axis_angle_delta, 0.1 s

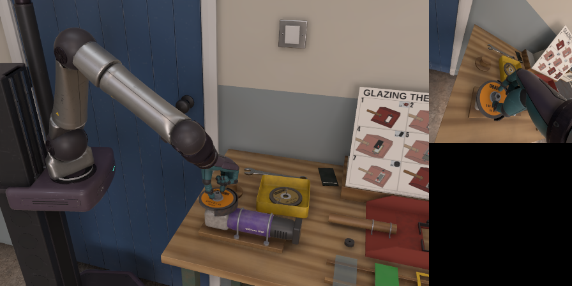R 519 -153 123, 0 -1 -100, 60 80 -1, 15, tips 15 25 124, 15 68 125, 6 43 74, -10 40 66, -21 39 60. Base. Camera 577 -1032 735, -6 88 -47, 100 6 -2

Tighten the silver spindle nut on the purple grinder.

position: -0.1 -0.1 -0.1; rotation: 0.01 0.01 1.00 39.0; gripper: 1.3; thumb: 0.0 0.2 0.0; index: 0.0 -0.2 0.0; middle: 0.0 0.0 0.0; ring: 0.0 0.0 0.0; little: 0.0 0.0 0.0
base: 0.0 0.0 0.0
